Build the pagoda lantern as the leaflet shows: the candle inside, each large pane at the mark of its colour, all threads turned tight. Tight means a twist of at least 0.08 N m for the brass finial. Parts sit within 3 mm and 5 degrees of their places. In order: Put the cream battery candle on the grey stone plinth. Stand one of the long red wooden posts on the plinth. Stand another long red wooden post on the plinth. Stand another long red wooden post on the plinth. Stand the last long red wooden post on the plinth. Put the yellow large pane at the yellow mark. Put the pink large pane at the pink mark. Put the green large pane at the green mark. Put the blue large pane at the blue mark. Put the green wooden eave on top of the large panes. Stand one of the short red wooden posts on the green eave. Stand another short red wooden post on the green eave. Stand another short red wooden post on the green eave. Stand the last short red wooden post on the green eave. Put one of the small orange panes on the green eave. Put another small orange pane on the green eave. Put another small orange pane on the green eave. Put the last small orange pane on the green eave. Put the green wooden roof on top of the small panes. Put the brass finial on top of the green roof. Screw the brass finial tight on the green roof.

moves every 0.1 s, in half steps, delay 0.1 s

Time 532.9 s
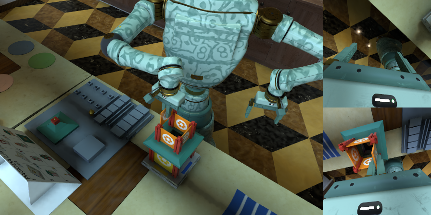C547 R516679405500600501420500560003e463637454 L614698419499600501403499524110e682639447

R500556500
R500566500
R499562502
R499548502
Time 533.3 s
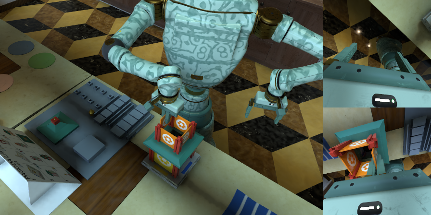C547 R516689405500600501420500560003e464645455 L614698419499600501403499524110e682639447

R499530502499500502500
R499516502499500502518
hold
hold
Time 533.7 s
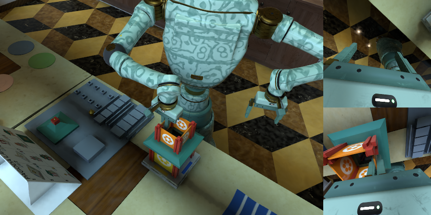C547 R516696405500600500420500561011e464650456 L614698419499600500403499524110e682639447

hold
hold
hold
R502482501
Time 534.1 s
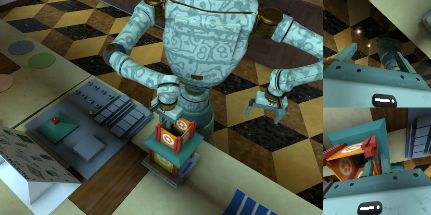C547 R515697405500600500420500560021e464650457 L614698419499600501403499524110e682639447

R502460501
R502438501
R496424502
R474422509
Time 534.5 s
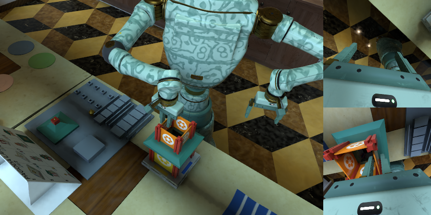C547 R516689405500600500420500561021e464645455 L614698419499600501403499524110e682639447

R448430515500502500525
R424460522501512498500
R406490527501524498500e434496549
R396512530502532501500e433510558
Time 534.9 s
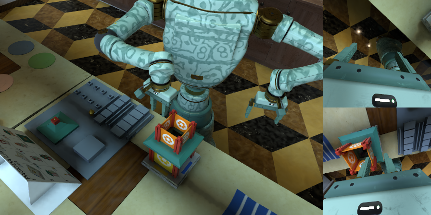C547 R506676408500600500423500563046e456635459 L614698419499600501403499524110e682639447

R397520529502536501500e439512560
R400526528502536501500
R402530529502536501500
R402532529500536500500
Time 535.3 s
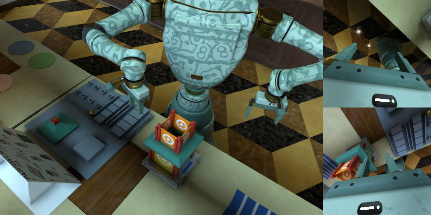C547 R482681414500600501443500582046e440638475 L614698419499600501403499524110e682639447

R402534529500536500500
R403536528501536503500
R406536527501536503500
R406538527500536500500
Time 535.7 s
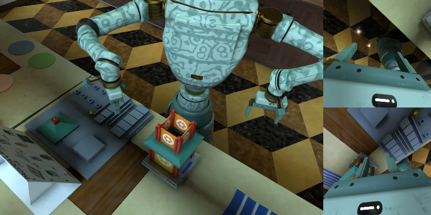C547 R464687419500600501464500593046e433640485 L614698419499600501403499524110e682638447

R406540527500536500500
R406542527499536502500
R406542527499536502500
R407542528500536500500
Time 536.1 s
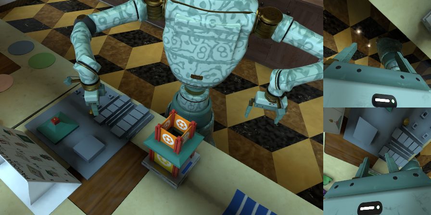C547 R441697426500600500493500600046e428643499 L614698419499600501403499524110e682638447

R409542527500536500500
R409544527501536503500
R406546527501536503500
R409548527499536502500
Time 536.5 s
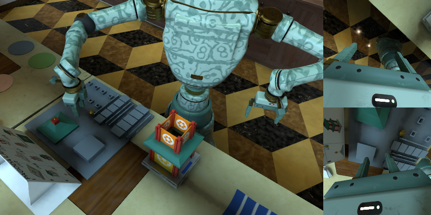C547 R421707431500600501520499598046e427645503 L614698419499600500403499524110e682638447

R410548525499536502500
R411550526500536500500
R415550524500536500500
R425546521499532502500
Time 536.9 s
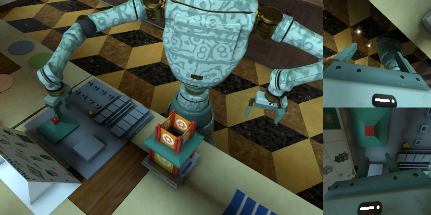C547 R404716436501600501542499591046e428648503 L614698419499600500403499524110e682638447

R443540516499524502500
R462530510499518502500
R478522504501512503500
hold
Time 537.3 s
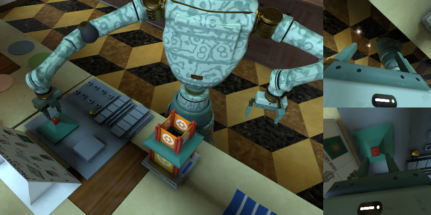C547 R391725440501600501560499580046e431652497 L614698419499600500403499524110e682638447

R498502499
hold
hold
hold
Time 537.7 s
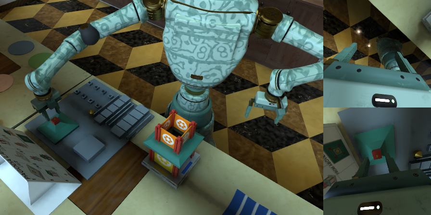C547 R390726440500600501561499579046e431652496 L614698419499600501403499524110e682638447

hold
R502502501
R502506501
R500510500
R500510500
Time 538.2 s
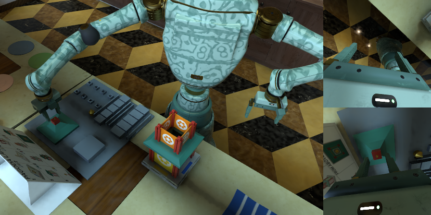C547 R390727440500600501561499579046e431653496 L614698419499600501403499524110e682639447

R500510500
R499510502
R500510500
R502510501
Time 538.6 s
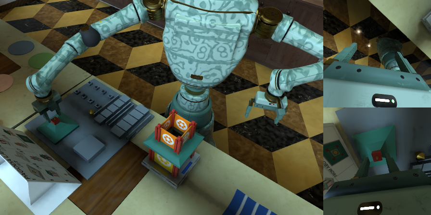C547 R390730440500600501561499579046e433654494 L614698419499600500403499524110e682639447

R502510501
R499510502
R500512500
R500512500
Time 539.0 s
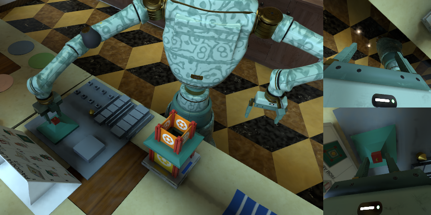C547 R390732440500600501561499579046e433655494 L614698419499600500403499524110e682639447

R502510501
R502510501
R500510500
R500510500
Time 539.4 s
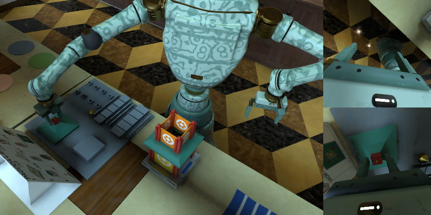C547 R390735440500600501561499579046e434657492 L614698419499600500403499524110e682639447

R500506500
hold
hold
hold
R500500500498500499460
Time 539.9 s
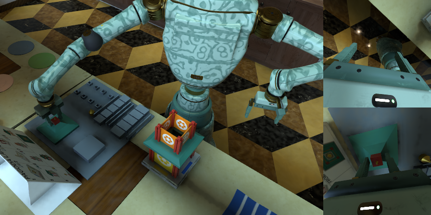C547 R390736440500600501561499579046e435657491 L614698419499600501403499524110e682639447

R500500500498500499460
R500500500500500500469
hold
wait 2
R502482501
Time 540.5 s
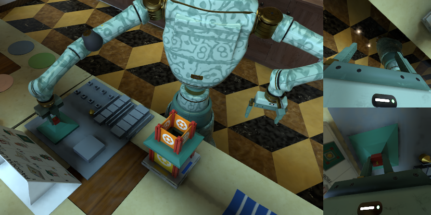C547 R390736440500600501561499579028e435657491 L614698419499600501403499524110e682639447

R504462501
R515440496
R530426492
R549418485
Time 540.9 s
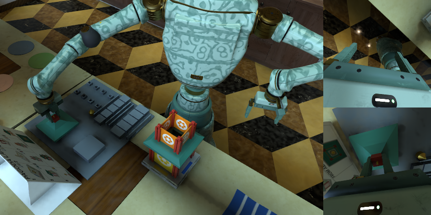C547 R391729439500600501561499579028e432654496 L614698419499600501403499524110e682639447

R565420480e480462532
R576424478e484464523
R581428478
R583432475
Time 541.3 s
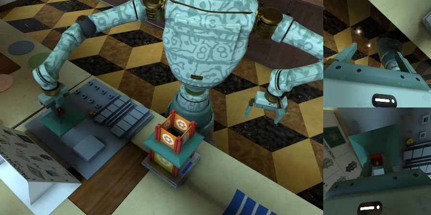C547 R404713436499600501561500579028e427647504 L614698419499600501403499524110e682639447

R584436473
R587438473
R589440474
R590442472
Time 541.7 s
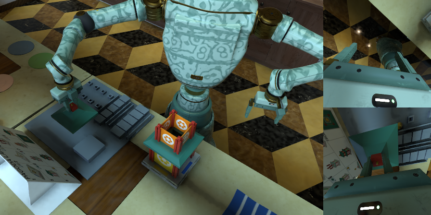C547 R421700430499600501561500579028e427642503 L614698419499600501403499524110e682639447

R590444472
R593444472
R594446470
R594448470
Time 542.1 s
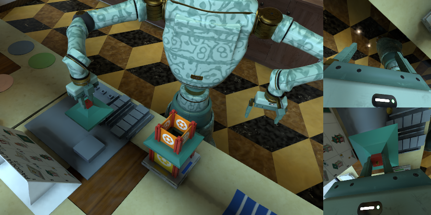C547 R442687424499600501561500579028e429638494 L614698419499600501403499524110e682639447

R594450473
R594450473
R595452471498498499500
R594454470
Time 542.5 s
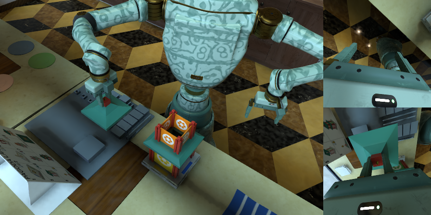C547 R459678419499600501561500579028e433634485 L614698419499600501403499524110e682639447

R595456471
R595458471
R595460471
R598462471
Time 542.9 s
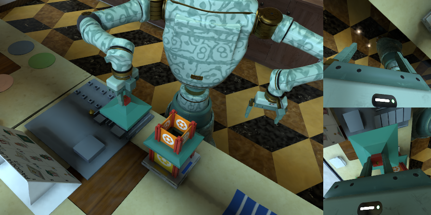C547 R479669413499600500560500580028e441627473 L614698419499600501403499524110e682639447

R598464471
R598468471
R598472471
R600482472
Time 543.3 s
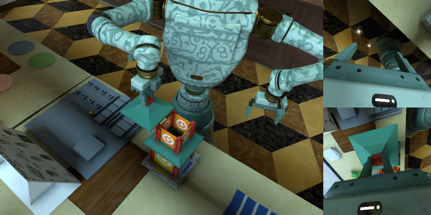C547 R503661405499600500560500580028e458619458 L614698419499600501403499524110e682639447

R598492471499500497500
R582508477
R561522482
R534528490
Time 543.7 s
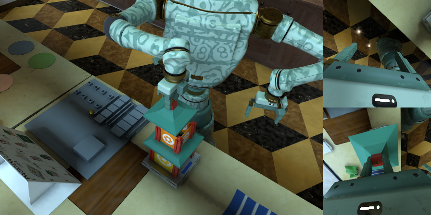C547 R522661400500600501561500580028e472618451 L614698419499600501403499524110e682639447

R512526496
R502514501
R499504502500500500500
hold
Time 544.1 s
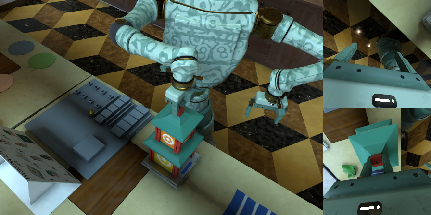C547 R525666399500600500561500580028e474621450 L614698419499600501403499524110e682639447

hold
hold
R499500502
R499504502
R497508501
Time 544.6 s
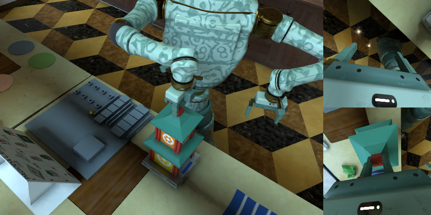C547 R525666399500600500561500580028e474621450 L614698419499600501403499524110e682639447

R496508502499500502500
R496508502
R499508502
R500508500
